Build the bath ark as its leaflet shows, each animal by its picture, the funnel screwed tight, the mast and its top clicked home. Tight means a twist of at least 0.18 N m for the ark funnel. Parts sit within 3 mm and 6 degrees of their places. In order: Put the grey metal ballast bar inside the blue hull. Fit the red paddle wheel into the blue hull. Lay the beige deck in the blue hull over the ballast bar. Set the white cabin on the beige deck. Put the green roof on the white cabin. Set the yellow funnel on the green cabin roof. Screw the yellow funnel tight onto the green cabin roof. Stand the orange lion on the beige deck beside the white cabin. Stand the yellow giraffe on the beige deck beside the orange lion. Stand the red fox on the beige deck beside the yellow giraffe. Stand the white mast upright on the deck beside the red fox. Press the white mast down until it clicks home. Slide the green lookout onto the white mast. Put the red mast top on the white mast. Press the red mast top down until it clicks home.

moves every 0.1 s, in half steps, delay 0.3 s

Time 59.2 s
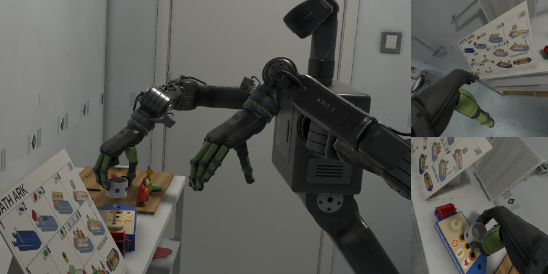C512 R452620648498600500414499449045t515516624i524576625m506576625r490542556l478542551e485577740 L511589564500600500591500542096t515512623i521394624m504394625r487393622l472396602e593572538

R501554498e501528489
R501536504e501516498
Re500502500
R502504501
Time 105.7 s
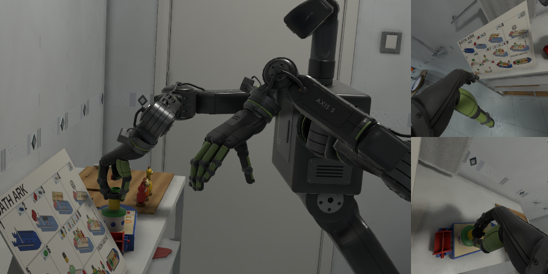C512 R451625643500600500414500551020t513527625i524562626m506562625r490543556l478542551e485577707 L511588564500600500591500542096t515512623i521394624m504394625r487393622l472396602e593573538

R502498501500486498500t501504499i500498499m500499499
R502496500500468500500t499499500i500501500m500501500e495486528
R502496500500446500500t499497500i500503500m500504500 Le504498501
R502496500500418498500t500495500i499506500m500506500
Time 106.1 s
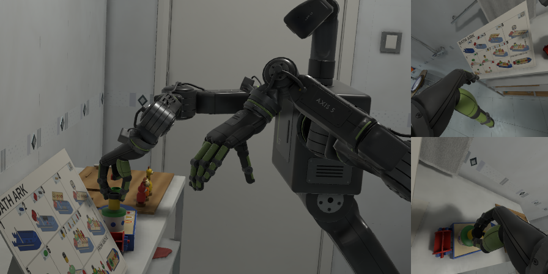C512 R451624644500600500412500547021t514526625i524563626m506562625r490543556l478542551e484576709 L511588564500600500591500542096t515512623i521394624m504394625r487393622l472396602e593573538

R500496502500398500500t501489499i500514499m500513500r500499502l500499501
R501500504500392500500t501494500i500511499r500498506l501498505
R503498503498392500500i500506500m500506500r500498504l500498504
R502498501498398500500t501501500r500498507l501498506e507500562 Le502502501
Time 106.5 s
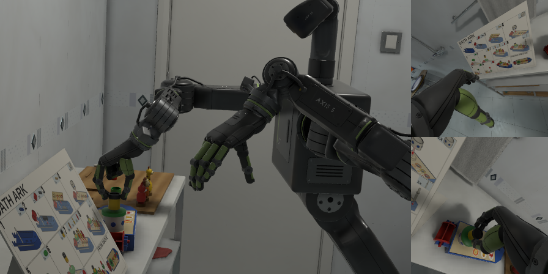C512 R451624643500600500400500492034t514520625i524570626m506570625r490543556l478542551e483574723 L511589564500600500591500542096t515512623i521394624m504394625r487393622l472396602e593573538

R502498500498408500500i500499500
R500496500498416500500r500500504l501499504
R500500502498420500500r500500502
R501498504498420500500
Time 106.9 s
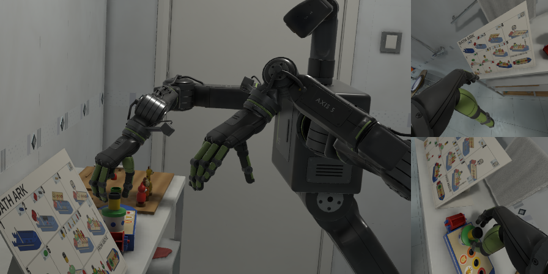C512 R451624643500600501432500426043t515518624i524576626m506576625r490540564l479539557e484575736 L511588565500600500591500542096t515512623i521394624m504394625r487393622l472396602e593573538

R501498504500418500500r500500501
R502498501500416500500
R504498501498418500500
R504498501498428500500
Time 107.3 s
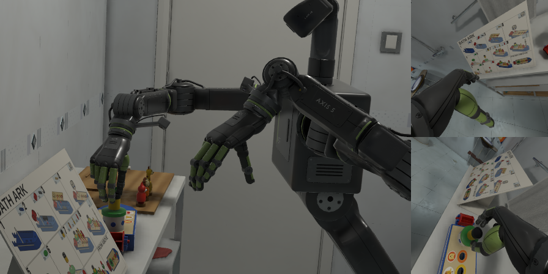C512 R451624643500600500486501401043t515518624i524575625m506576625r490540566l479539559e484580736 L511588564500600500591500542096t515512623i521394624m504394625r487393622l472396602e593573538

R502500501499442502500
R503498503499464502500
R503498503500484502500
R501498504
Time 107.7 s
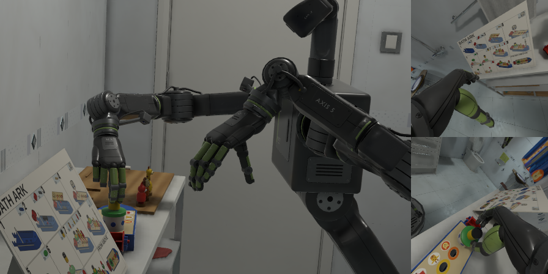C512 R452624642501600500538499407043t515518624i524575625m506576625r490540566l479539559e483583724 L511589564500600500591500542096t515512623i521394624m504394625r487393622l472396602e593573538

R500498502500498500500
hold
R502498501
hold
